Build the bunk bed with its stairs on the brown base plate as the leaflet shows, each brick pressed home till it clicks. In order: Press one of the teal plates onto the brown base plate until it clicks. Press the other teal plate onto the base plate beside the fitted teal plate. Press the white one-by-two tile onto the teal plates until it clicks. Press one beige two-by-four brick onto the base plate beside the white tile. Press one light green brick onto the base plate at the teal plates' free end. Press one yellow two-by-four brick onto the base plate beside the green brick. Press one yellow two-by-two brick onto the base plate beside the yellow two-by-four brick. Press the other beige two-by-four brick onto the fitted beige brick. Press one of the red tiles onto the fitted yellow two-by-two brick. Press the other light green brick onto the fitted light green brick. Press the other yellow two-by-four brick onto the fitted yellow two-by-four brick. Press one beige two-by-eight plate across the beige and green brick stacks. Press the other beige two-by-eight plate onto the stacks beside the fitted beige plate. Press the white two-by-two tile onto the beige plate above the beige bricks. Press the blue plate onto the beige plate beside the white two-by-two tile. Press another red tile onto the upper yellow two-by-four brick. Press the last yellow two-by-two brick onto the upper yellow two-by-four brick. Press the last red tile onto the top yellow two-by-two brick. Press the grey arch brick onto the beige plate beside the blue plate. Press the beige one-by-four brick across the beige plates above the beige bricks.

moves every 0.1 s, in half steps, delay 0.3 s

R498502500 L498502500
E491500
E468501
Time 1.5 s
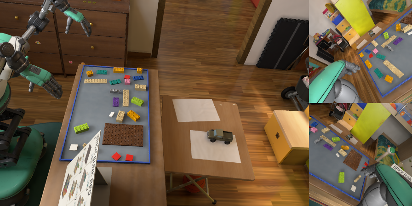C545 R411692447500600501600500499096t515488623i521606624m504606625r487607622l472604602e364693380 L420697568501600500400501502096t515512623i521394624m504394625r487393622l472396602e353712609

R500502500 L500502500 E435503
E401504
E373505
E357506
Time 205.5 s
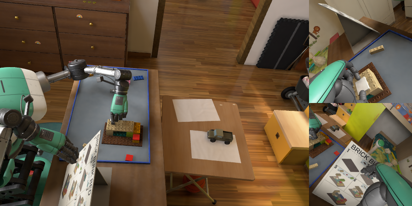C545 R441696377500600501600500503096t515488623i521606624m504606625r487607622l472604602e400702310 L481740456496600501501499600016t517475607i518434609m506455562r490458556l478458551e427728525

hold
L500502500
hold
hold
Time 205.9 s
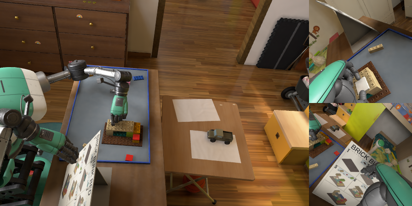C545 R441696377500600501600500503096t515488623i521606624m504606625r487607622l472604602e400702310 L482742456496600501501499600016t517475607i518434609m506455562r490458556l478458551e426729526

L502504501498502511500e509488489
L504506500498502522500
L504508500498500522500
L503510499498500515500
L500512500
L497514501501500503500
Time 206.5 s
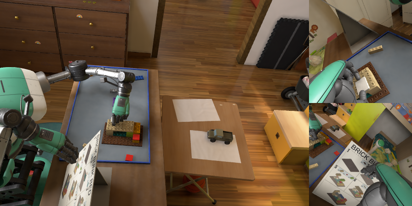C545 R441696377500600501600500503096t515488623i521606624m504606625r487607622l472604602e400702310 L482743456486599500502500600016t517475607i518434609m506455562r490458556l478458551e428728524

hold
hold
hold
hold
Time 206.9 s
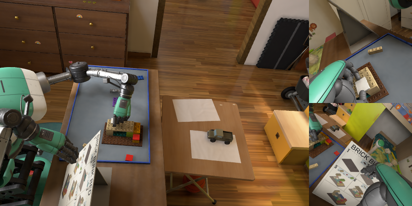C545 R441696377501600501600499503096t515488623i521606624m504606625r487607622l472604602e400702310 L482744456481598500502500600016t517475607i518434608m506455562r490458556l478458551e429729522

L500504500t499493497i501508497r500499500
Lt500498499i500503499r500499500
Lt500501500i500499500r500501500
L500502500t500502500r500501500
L500496500t500503500i500498500
L499490502t500496499i500501499m500502512r500502510l501503509
L499490502t500494499
Li500501499
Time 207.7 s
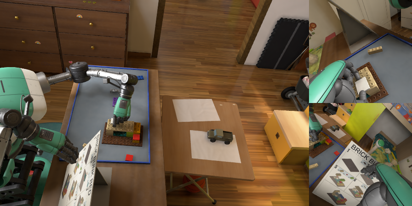C545 R441696377500600501600500503096t515488623i521606624m504606625r487607622l472604602e400702310 L482745456481598500502500600017t517476607i518433608m506455562r490458556l478458551e429729522

Lt500496500
hold
hold
Lt500498500
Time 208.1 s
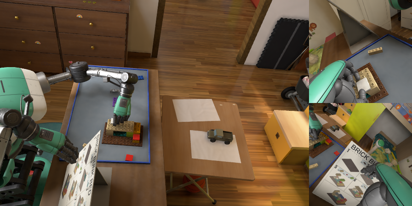C545 R441696377500600501600499503096t515488623i521606624m504606625r487607622l472604602e400702310 L482743456481598500502500600012t517473606i518434608m506457573r490460565l479462559e429728521

hold
Lt501498500
Lt501498500
Lt500498500
hold
Lt500498500
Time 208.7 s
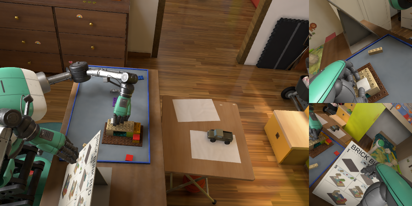C545 R441696377500600501600500503096t515488623i521606624m504606625r487607622l472604602e400702310 L482743456481598500502500600008t518468607i518433607m506457574r490460566l479461560e429728521

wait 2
Lt500499500
hold
Lt500501499
Lt500499498i500504499m500500499r500500499l500499499
Lt500502500i500502501m500499500r500499500l500499500
Lt500499501i501504501
Lt500499501i501504501m500500501r500500501
Lt500498500i501505500
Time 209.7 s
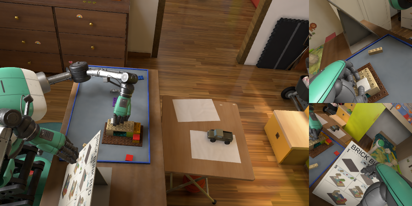C545 R441696377500600501600500503096t515488623i521606624m504606625r487607622l472604602e400702310 L482743456481598500502500600005t518465606i518434607m506457574r490460566l479461560e429728521

Li500505500
Lt500499500i500505500
Lt500504500i500505500
Li501506499
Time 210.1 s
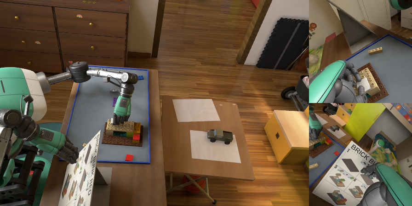C545 R441696377500600501600500503096t515488623i521606624m504606625r487607622l472604602e400702310 L482743456481598500502500600001t518464607i519439608m506456574r490460566l479461560e429728521

Li501506499
Lt500494497i501505496m500500499r500500498l500500499
Lt500498500i500501500m500499500r500500499l500501500
Lt500496501i500500501m500499500
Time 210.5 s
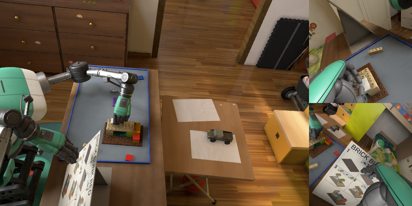C545 R441696377500600501600500503096t515488623i521606624m504606625r487607622l472604602e400702310 L482743456481598500502500600000t518465606i519444608m506457574r490460566l479461560e429728521

Lt500497502m500500501r500500501
L498502499499500497500t500496500
L498504499500500488500t500495500
L497506501501500479500t500497498i500503498m500500499
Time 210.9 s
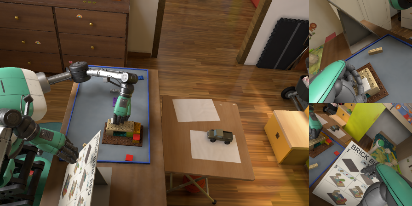C545 R441696377500600501600500503096t515488623i521606624m504606625r487607622l472604602e400702310 L482743456481598500502500600000t518464606i519449607m506456574r490460565l478461560e429728521

L495508501501500475500t501491494i502510494m500500497r500500498l501499498
L495510501501498475500t501495496i501507496r500500497l501499497
L497516501500498484500t500499499i500502499m500500497r500500497
L499524502m500500497r500500497l500500497
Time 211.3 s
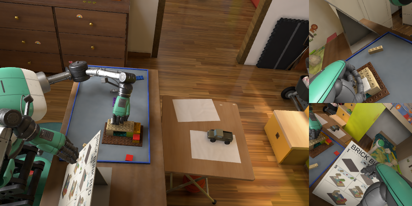C545 R441696376500600501600500503096t515488623i521606624m504606625r487607622l472604602e400702310 L482743456489599500502500600000t518460607i519448608m506456574r490460566l478461560e428729524

L501530503t501495498i501504498m500500497r500500497
L501532503t502488494i502510494m500500497l500499498
Lt502482490i503515491m500500497r500499498l500499498
L498526503i503515491r500500498
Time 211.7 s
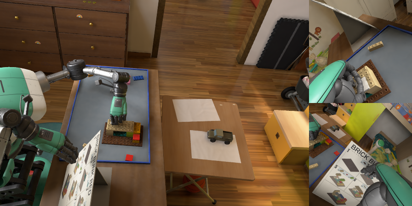C545 R440696376501600501600499503096t515488623i521606624m504606625r487607622l472604602e400702310 L482744456501600500501500600000t518461605i519450607m506456571r490460563l479460557e424730528

L499510502t502488494i502509495m500500501r499500500l501500500
L500492500t501500501i500497500m500500505r500500503l500500502e505482496
L500480500t500509502i498488501r500500504l501503503
L500472500t500510503i498487502m500499504l500501505
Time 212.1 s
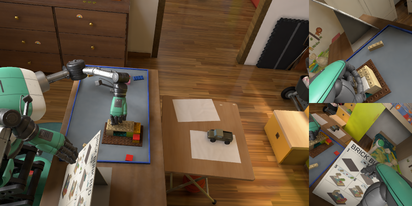C545 R440696376501600501600499503096t515488623i521606624m504606625r487607622l472604602e400702310 L482745456501600499501501600000t518460605i520450606m506456567r490459560l479460554e424731528

L497482501t500509502m500500502r500500502
Lt500503500m500500502r500500502
L500502500t500501499i500499500r500500502
Lr500500502
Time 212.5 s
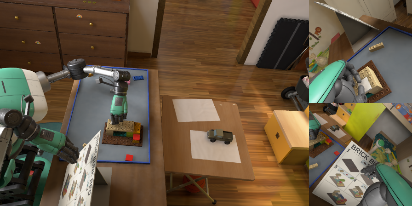C545 R441696377500600501600500503096t515488623i521606624m504606625r487607622l472604602e401702310 L482742456500600500501500600003t518466607i518440607m507456572r490460563l479462557e425728527

L500502500t500502499i500498499
L500500507500494500500t499508501i499493500
L502498513500488500500t499509500i499492500
L503498523500478500500i499494500
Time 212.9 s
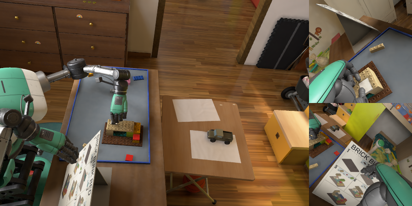C545 R441696377500600501600500503096t515488623i521606624m504606625r487607622l472604602e401702310 L482741456500600500501500600008t518469607i518436608m507456574r490460566l479461559e425728527

L505498531500470500500
L506500536500464500500
L506502536500462500500
L505502538500462500500
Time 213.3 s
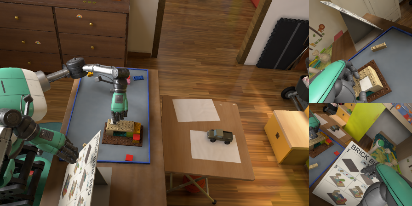C545 R441696377500600501600500503096t515488623i521606624m504606625r487607622l472604602e401702310 L483740458500600500493500600021t517478607i517428608m507456574r490460566l479461560e423728529

L507502539500462500500
L507502539500462500500e469488523
L507502539500462500500
L507502539501462498500
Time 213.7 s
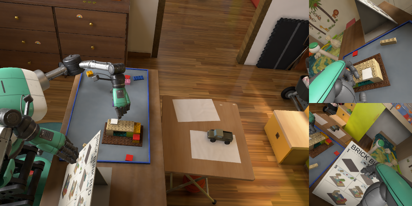C545 R441696377500600501600500503096t515488623i521606624m504606625r487607622l472604602e401702310 L484740465500600500470500595022t517479606i517428608m507456574r490460566l479461560e418728535

L507504539501462498500
L507504539500460500500
L505504538500460500500
L505504538502462501500
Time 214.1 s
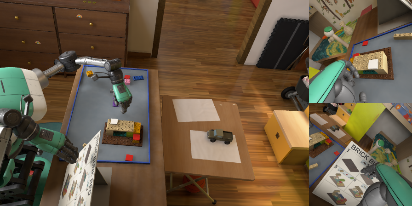C545 R441696377501600501600499503096t515488623i521606624m504606625r487607622l472604602e400702310 L486740474500600500442500582022t517479606i517428608m507456574r490460566l479461560e411727540

L507502539502462501500
L507504539500462500500
L507504539500462500500
L507504539500462500500
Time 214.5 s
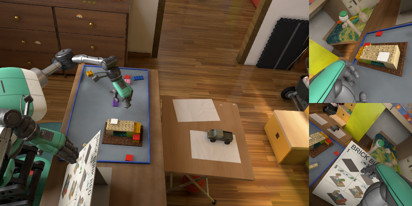C545 R441696377500600501600500503096t515488623i521606624m504606625r487607622l472604602e400702310 L488740482500600500422500562022t517479606i517428608m507456574r490460566l479461560e407726544

L505504538501462498500e487490506
L505504538501462498500e491488504
L507504539500462500500e491492504
L507504539500462500500
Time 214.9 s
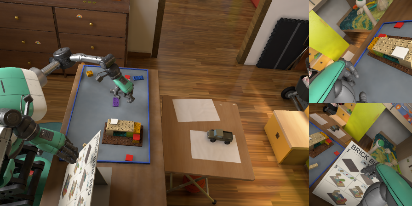C545 R441696377500600501600500503096t515488623i521606624m504606625r487607622l472604602e400702310 L490740489500600499409500542022t517479606i517428608m507456574r490460566l479461560e403726546

L507506539502460501500
L507506539502460501500
L508504537502462501500
L507504539500462500500
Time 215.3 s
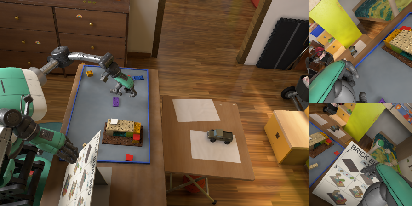C545 R441696377501600501600499503096t515488623i521606624m504606625r487607622l472604602e400702310 L492741499501600499401501512022t517479606i517428608m507456574r490460566l479461560e401725547

L507506539501462498500
L505506538501462498500
L506506536502462501500
L508506537502462501500
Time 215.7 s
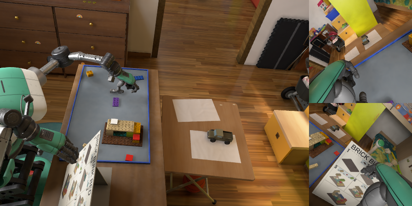C545 R441696377500600501600500503096t515488623i521606624m504606625r487607622l472604602e400702310 L494741507500600499401500484022t517479606i517428608m507456574r490460566l479461560e401725547

L507506539500462500500
L507506539500462500500e514490492
L507506539500462500500e511488493
L507504539502462501500
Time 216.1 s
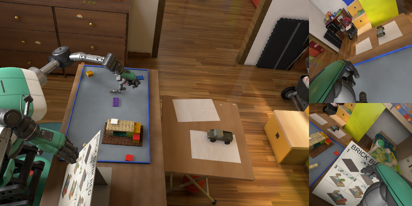C545 R441696377500600501600500503096t515488623i521606624m504606625r487607622l472604602e400702310 L495742515500600500409500457022t517479606i517428608m507456574r490460566l479461560e403725546

L507506539502462501500
L507508539502462501500
L507508539501460498500
L507506539501460498500
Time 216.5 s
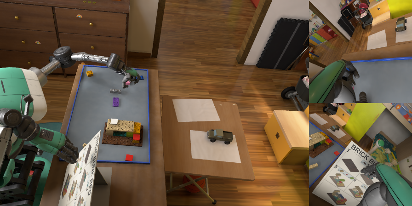C545 R441696377501600501600499503096t515488623i521606624m504606625r487607622l472604602e400702310 L497743523500600499424500434022t517479606i517428608m507456574r490460566l479461560e405724544

L505506538500462500500
L506508536500462500500
L507510539502462501500
L507510539502462501500
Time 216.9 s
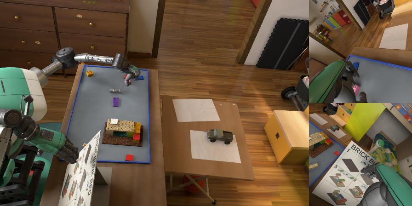C545 R441696377500600501600500503096t515488623i521606624m504606625r487607622l472604602e400702310 L499744530501600500443500418022t517479606i517428608m507456574r490460566l479461560e409723542

L507508539500462500500
L507508539501462498500e524486480
L507510539503462499500
L507510539502462501500
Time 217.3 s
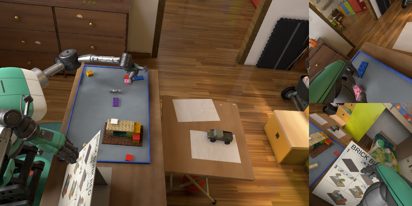C545 R441696377500600501600500503096t515488623i521606624m504606625r487607622l472604602e400702310 L501746539500600500471500404022t517479606i517428608m507456574r490460566l479461560e414723538

L508512537500462500500
L508514537500462500500
L506516536500464500500
L505518531500470500500
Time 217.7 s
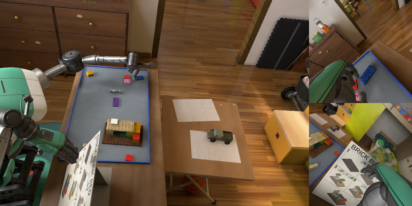C545 R441696377500600501600500503096t515488623i521606624m504606625r487607622l472604602e401702310 L502747547500600500498500400022t517479606i517428608m507456574r490460566l479461560e419722533

L503518523503476499500
L502518513503486499500
L501518505
L501514503
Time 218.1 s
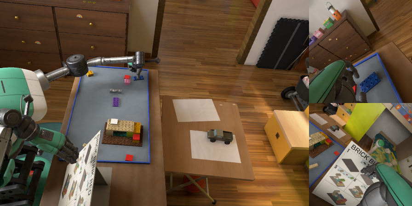C545 R441696377500600501600499503096t515488623i521606624m504606625r487607622l472604602e401702310 L504750554500600499521499402022t517479606i517428608m507456574r490460566l479461560e426721525

L500510500500500500500
hold
hold
hold
